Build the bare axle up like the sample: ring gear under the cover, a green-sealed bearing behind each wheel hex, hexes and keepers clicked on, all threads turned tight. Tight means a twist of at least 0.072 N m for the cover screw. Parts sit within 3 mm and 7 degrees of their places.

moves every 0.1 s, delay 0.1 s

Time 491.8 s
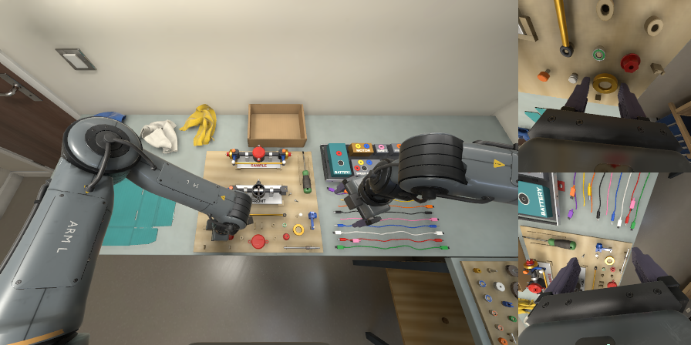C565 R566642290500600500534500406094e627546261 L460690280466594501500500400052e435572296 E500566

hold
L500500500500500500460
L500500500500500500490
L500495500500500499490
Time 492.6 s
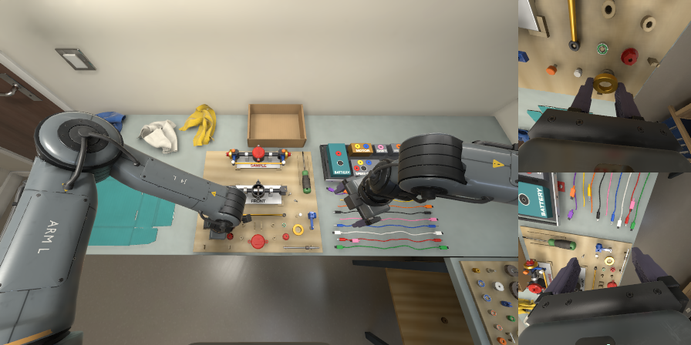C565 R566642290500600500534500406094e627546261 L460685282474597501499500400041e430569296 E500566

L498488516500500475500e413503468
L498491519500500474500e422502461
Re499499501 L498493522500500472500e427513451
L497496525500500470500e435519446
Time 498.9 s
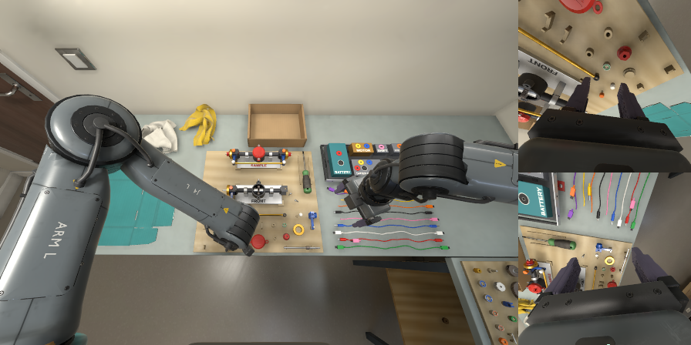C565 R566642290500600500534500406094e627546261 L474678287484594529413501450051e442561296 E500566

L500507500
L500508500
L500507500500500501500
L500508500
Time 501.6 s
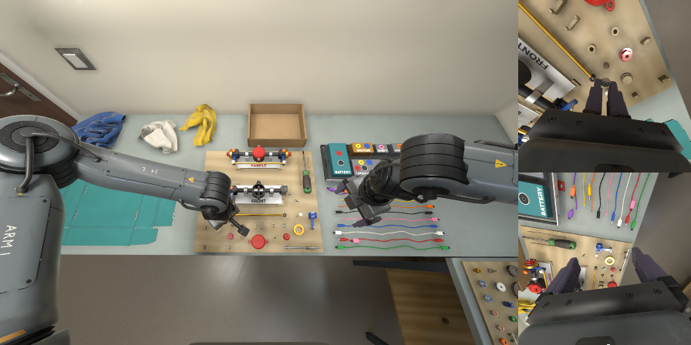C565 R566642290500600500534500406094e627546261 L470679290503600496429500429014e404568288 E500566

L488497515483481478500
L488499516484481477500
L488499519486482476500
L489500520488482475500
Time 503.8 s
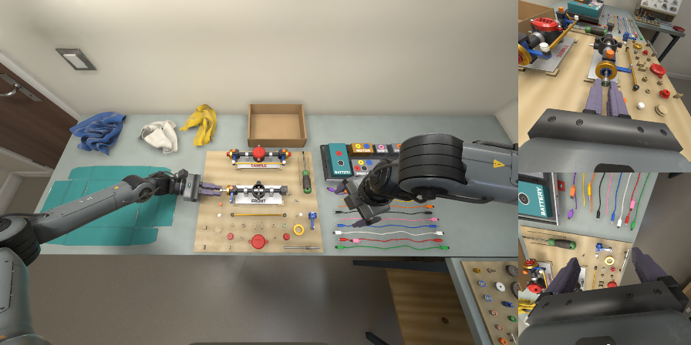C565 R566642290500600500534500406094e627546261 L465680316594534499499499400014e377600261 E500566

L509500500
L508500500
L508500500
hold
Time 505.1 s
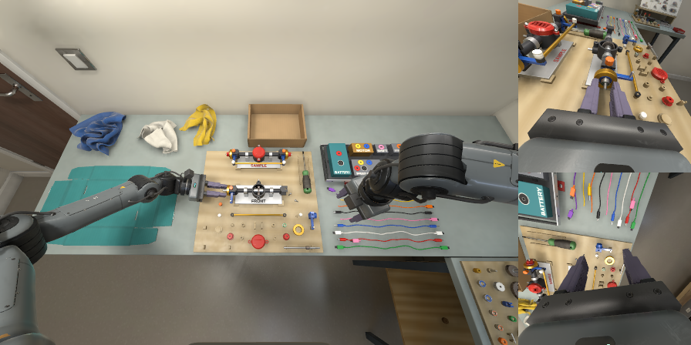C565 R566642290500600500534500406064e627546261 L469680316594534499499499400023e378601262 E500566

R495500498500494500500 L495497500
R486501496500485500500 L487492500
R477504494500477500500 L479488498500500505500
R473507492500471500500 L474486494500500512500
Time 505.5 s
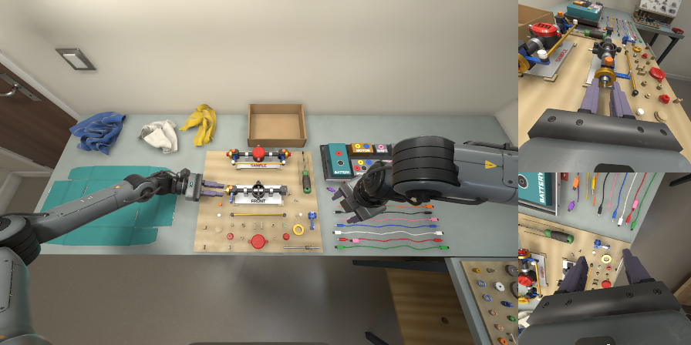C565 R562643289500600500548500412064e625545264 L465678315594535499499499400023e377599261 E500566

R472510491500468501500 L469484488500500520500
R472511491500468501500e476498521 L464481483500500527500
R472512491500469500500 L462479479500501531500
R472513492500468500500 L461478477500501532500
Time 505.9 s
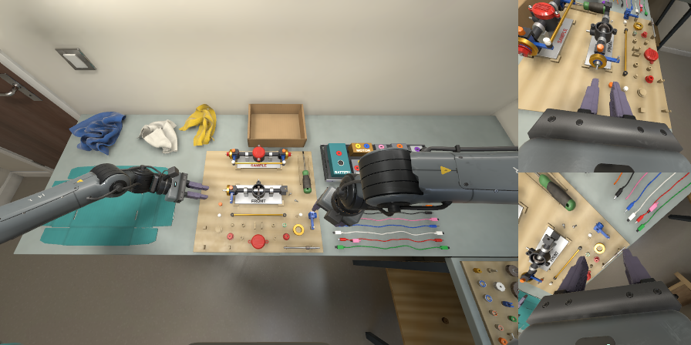C565 R548647285500600500586500450064e612544276 L449669308573568500500500400023e365579252 E500566

R472513492500468500500 L461478475500501531500
R473513491500469500500 L462478474500501531500
R473514492500468501500e469503518 L461478474500500532500
R474515492500468501500 L460480474499500532500
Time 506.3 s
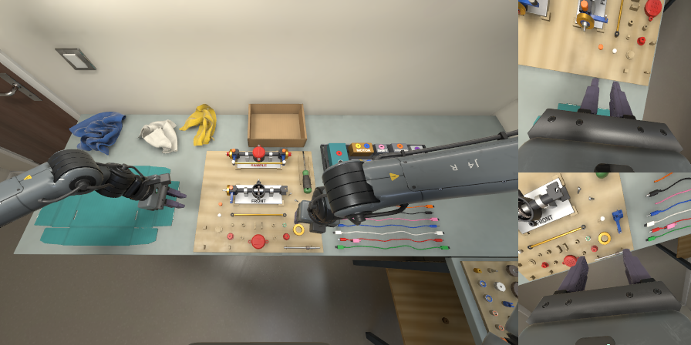C565 R535654281500600500600500498064e598546285 L431659297534594500500500400023e361569245 E500566

R474515492500469500500 L463485477499500528500
R474516492500469500500 L470492481500500522500e505489508
R473516492500468501500 L480498488500500514500
R474516492500468500500 L492500495
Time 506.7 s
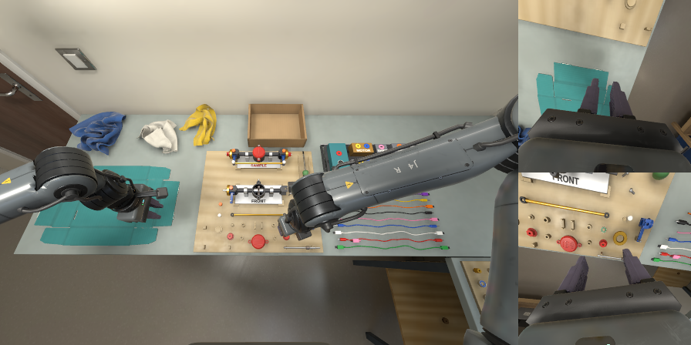C565 R524661277500600500589500545064e583551292 L418655289501600500500500400023e362564246 E500566

R475516492500468500500
R475517492500468501500
R475518493500469501500e466509505
R476518493500468500500
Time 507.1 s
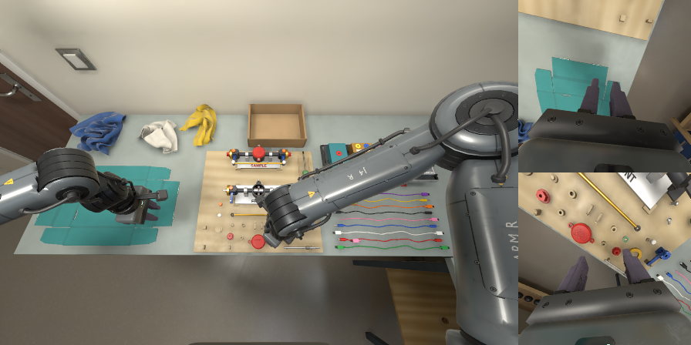C565 R514668274500600500562500579064e572555295 L418655288500600500500500400023e362564247 E500566

R476518493500468500500
R477519493500469500500
R481518493500472500500
R486515495500478500500
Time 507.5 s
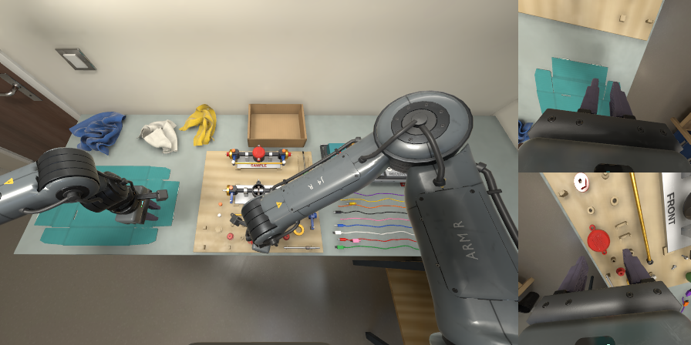C565 R502677271501600500513500599064e554560296 L418655288500600500500500400023e362564247 E500566

R491510497500486501500
hold
hold
hold
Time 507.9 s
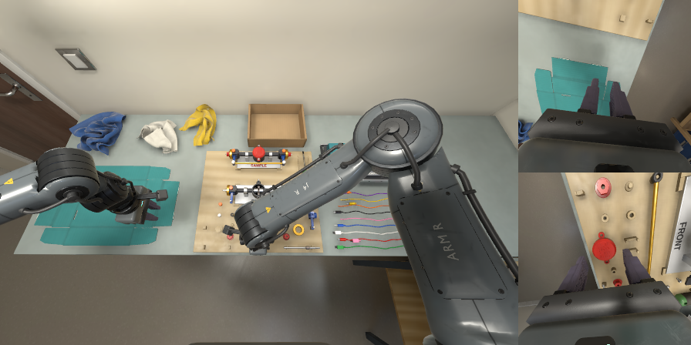C565 R500680270500600500501500600064e551562296 L418655288500600500500500400023e362564247 E500566

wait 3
R500503500500500500495
R500507500
R500508500
R499507500
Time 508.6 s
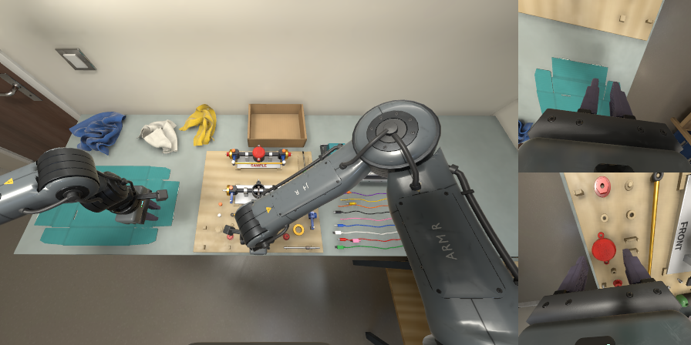C565 R500682270500600500501500600059e550564296 L418655288501600500500500400023e362564247 E500566

R499507500500500499500
R500508499
R500510499
R500512500501500500500e501515501
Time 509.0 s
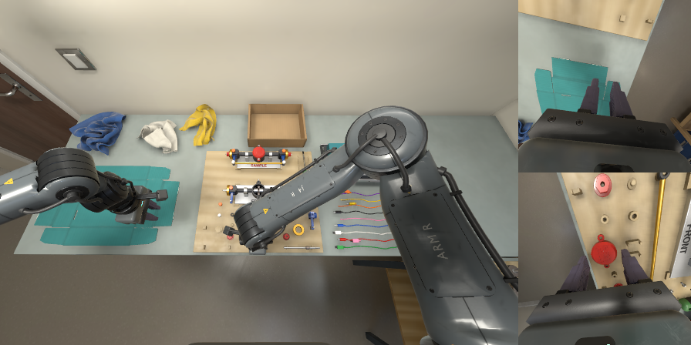C565 R500685270501600500501500600059e549566296 L418655288500600500500500400023e362564247 E500566

R500514500e504519501
R500513500e503517500
R500508501500500500500
R500503500
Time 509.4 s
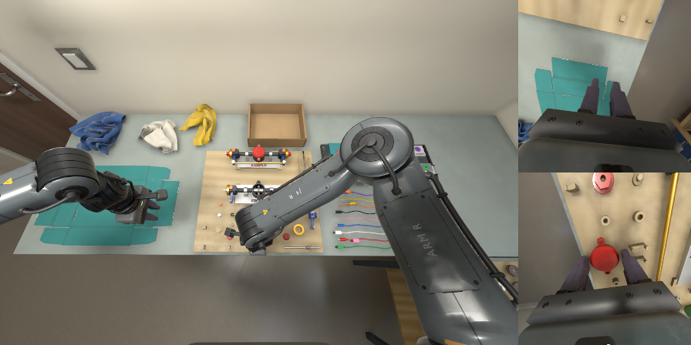C565 R500691270501600500501500600059e550573296 L418655288501600500500500400023e362564247 E500566

hold
hold
R500499500500500500460
R500499500500500500460
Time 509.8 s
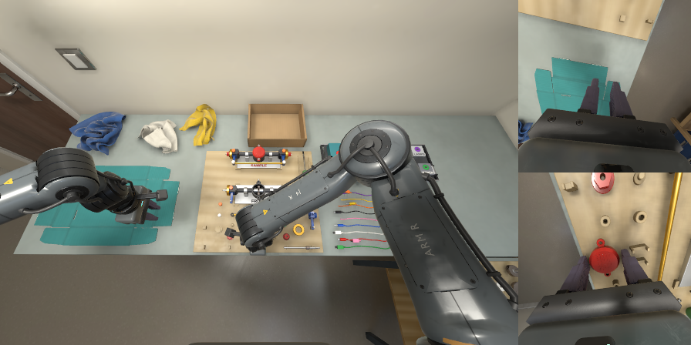C565 R500691270501600500500500600059e550573296 L418655288501600500500500400023e362564247 E500566

R500500500500500500460
hold
R500500500500500500460
R500500500500500500490
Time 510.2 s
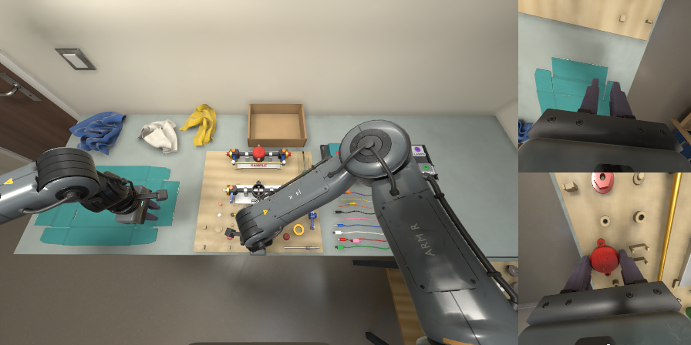C565 R500691270501600500500500600051e550573296 L418655288501600500500500400023e362564247 E500566

R500498500500500500490
R500491501500501500490
R500483504500504500500
R500479512500515500500
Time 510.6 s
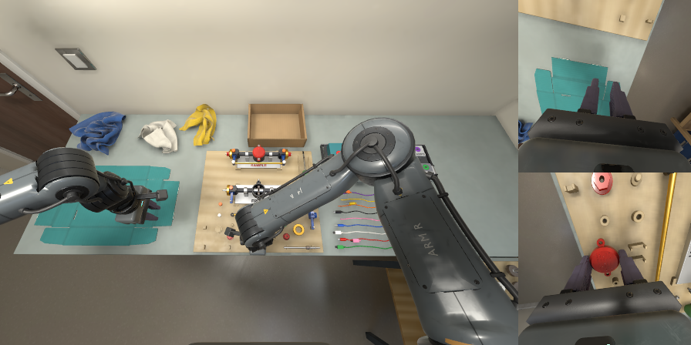C565 R500687271501600500503500600050e551571296 L418655288501600500500500400023e362564247 E500566

R500477520500525500500
R500478527500530500500
R500480531500532500500
R500482533500533500500
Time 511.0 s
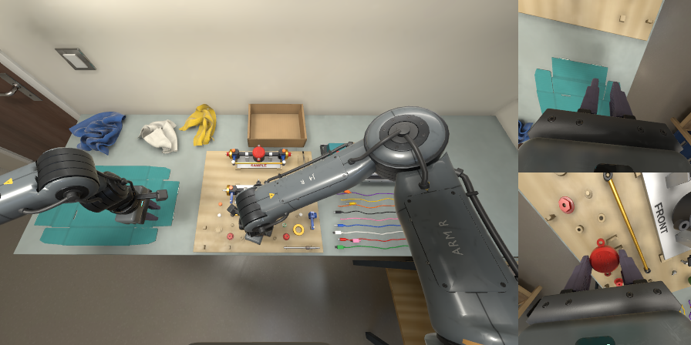C565 R500678280501600500540500592050e557567297 L418655288501600500500500400023e362564247 E500566

R500483534500533500500
R500485534500533500500
R501487535501533500500e508494500
R500489535501532500500
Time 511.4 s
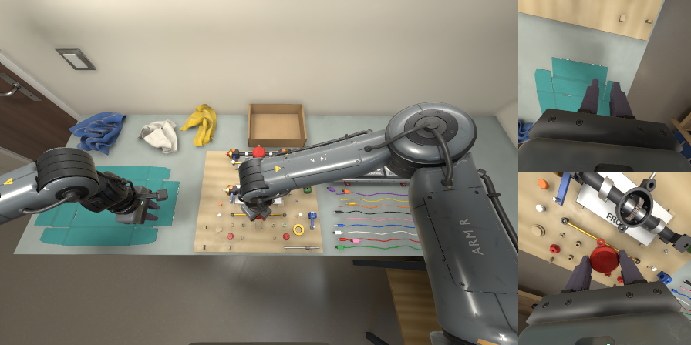C565 R500671295500600499580500560050e563565297 L418655288501600500500500400023e362564247 E500566

R500490536500532500500
R500494535500532500500
R500499533501530500500
R500507523501520500500
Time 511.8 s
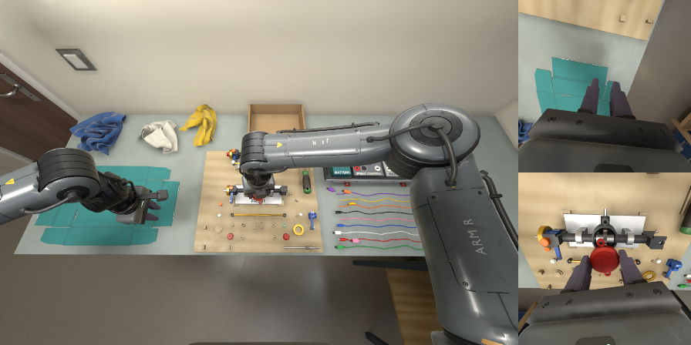C565 R500668313500600500600500509050e564567297 L418655288500600500500500400023e362564247 E500566

R500513511500510500500
R500510504500504500500 L500500500
hold
hold
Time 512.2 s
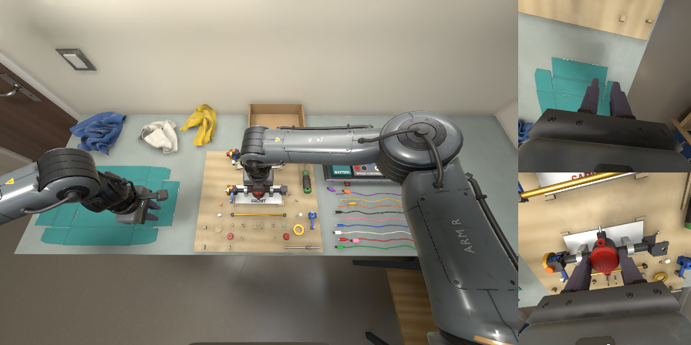C565 R500672316500600500600500499050e563570297 L418655288500600500500500400023e362564247 E500566

hold
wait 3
R500503500499500500500
R500506500498500500500
R500508499
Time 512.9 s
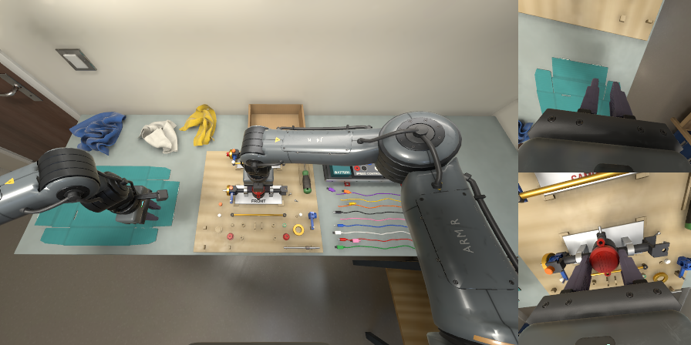C565 R500673316500600498600500500050e562571297 L418655288500600500500500400023e362564247 E500566

R500508500
R500505500
hold
hold
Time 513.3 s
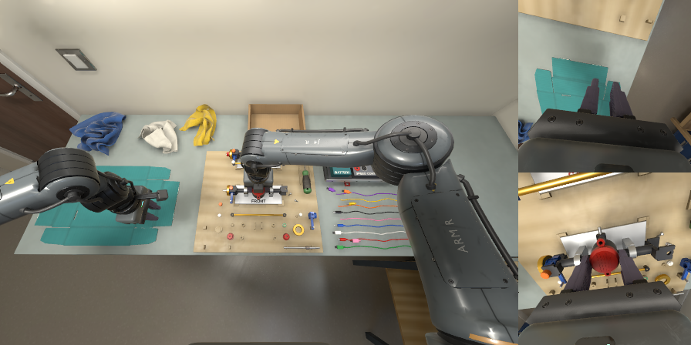C565 R500675316500600498600500500050e562572297 L418655288501600500500500400023e362564247 E500566

R500501500500500500510
hold
hold
hold
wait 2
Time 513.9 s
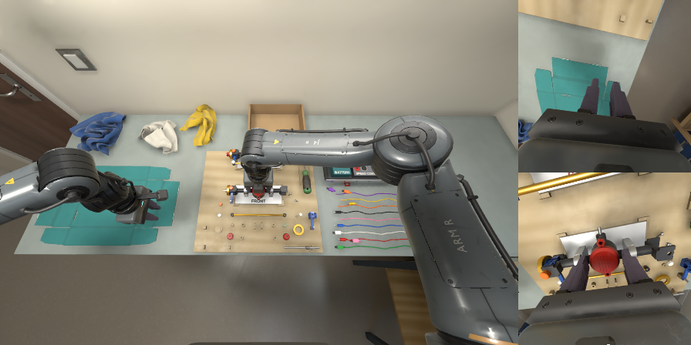C565 R500676316500600498600500500060e562572297 L418655288501600500500500400023e362564247 E500566

R500494500
R501483500500501500500
R504471501500506500500
R508460501500512500500e516475499
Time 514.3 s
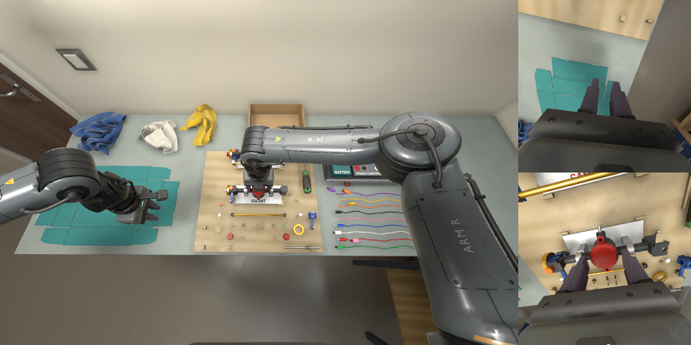C565 R501668316500600498600500496060e564568297 L418655288501600500500500400023e362564247 E500566

R516455501501517500500e520463496
R526456502501520499500e527461493
R536468503501521499500e532468491
R545488503501520499500e539482490
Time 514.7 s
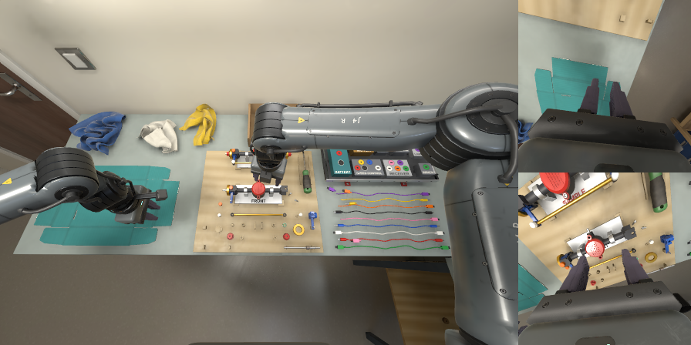C565 R512650317500600501594500467060e576552294 L418654288501600500500500400023e362564247 E500566

R547510503500520499500
R541529503500520499500
R532541502501520499500
R524547502501520499500
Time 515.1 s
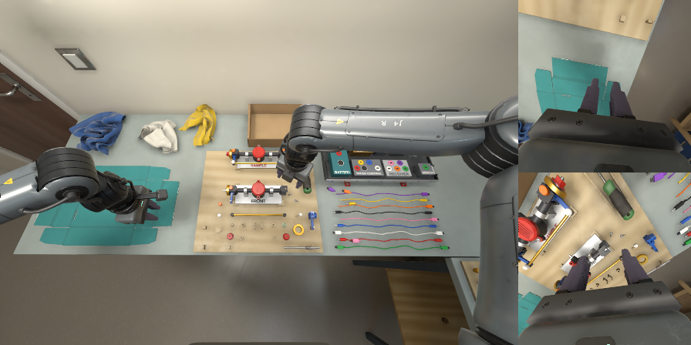C565 R530661318502600501580499440060e590558292 L418655288501600500500500400023e362564247 E500566

R517546502501518499500
R510538501501515500500
R505525500501510500500
R502510500
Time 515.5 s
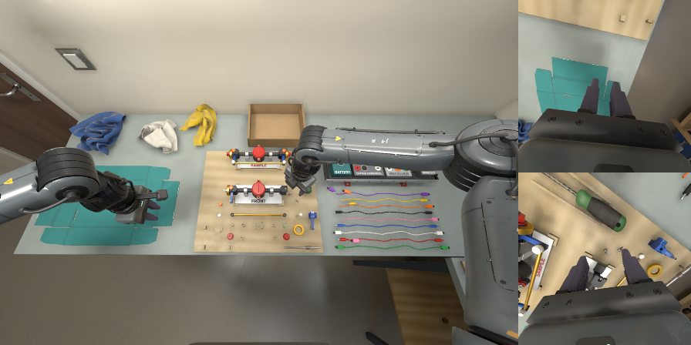C565 R535677318503600502564500423060e591570292 L418655288501600500500500400023e362564247 E500566

hold
hold
hold
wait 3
R499504500500500500460
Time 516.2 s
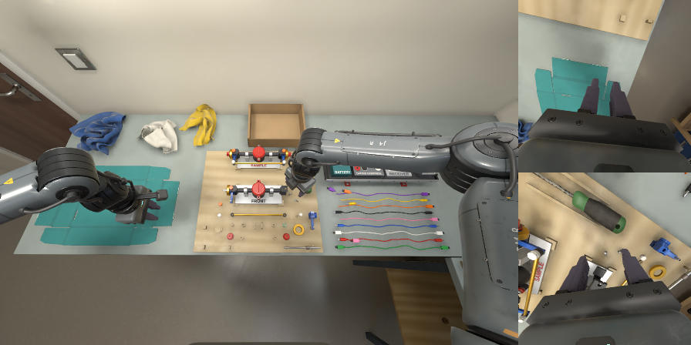C565 R535677318503600502564500423060e591570292 L418655288501600500500500400023e362564247 E500566

R499507500
R500508500
R500508500
R500508500
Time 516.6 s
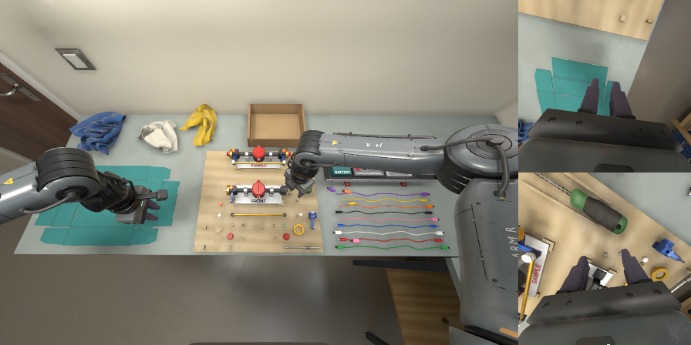C565 R535681318503600502564500423045e590572292 L418655288501600500500500400023e362564247 E500566

R500508500
R500509500
R500509500501499499500
R500510500
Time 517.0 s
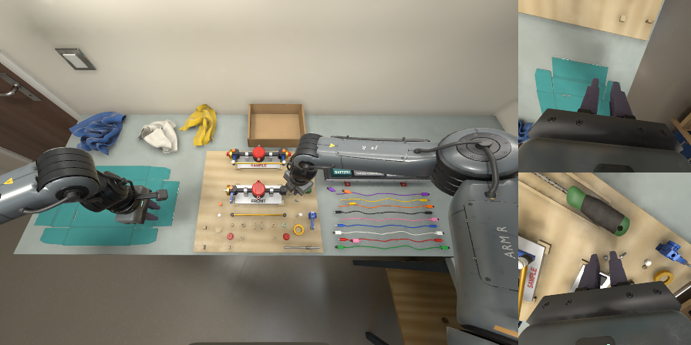C565 R535685318503600502564500423020e589575292 L418655288500600500500500400023e362564247 E500566

R499512500
R499515500
R500515500
R501509500
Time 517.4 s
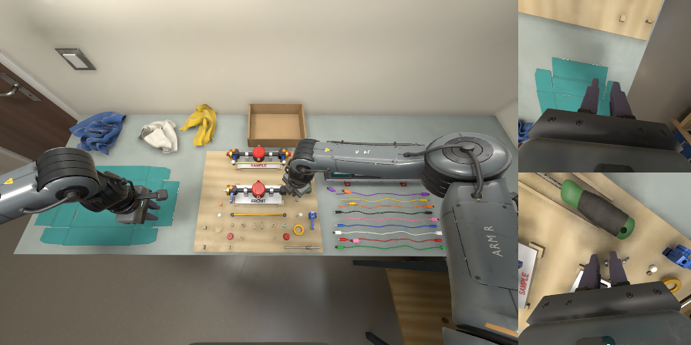C565 R535691318504600503564500423020e588579292 L418655288500600500500500400023e362564247 E500566

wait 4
R500500500500500500480
hold
hold
hold
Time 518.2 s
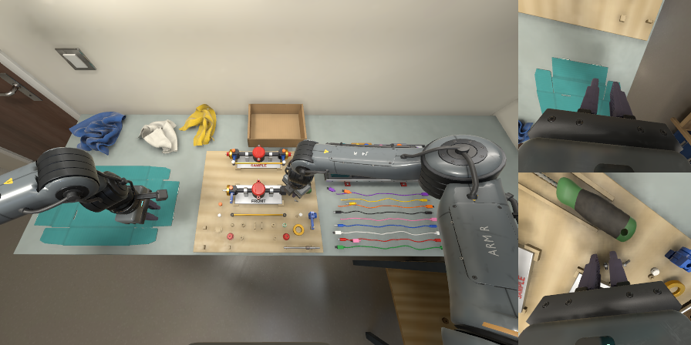C565 R535692318504600503564500423015e588579292 L418655288501600500500500400023e362564247 E500566

hold
hold
R500495499500502500500
R502486499500505500500
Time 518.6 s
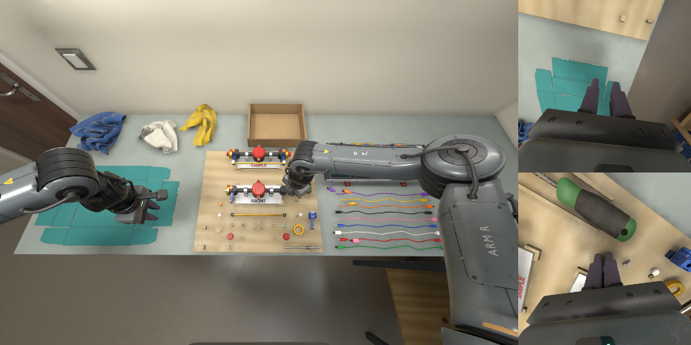C565 R535691318504600503563500423007e588579292 L418655288500600500500500400023e362564247 E500566

R509481495500512500500
R519481488500522500500
R526488482500529500500
R529497480500532501500e532500485
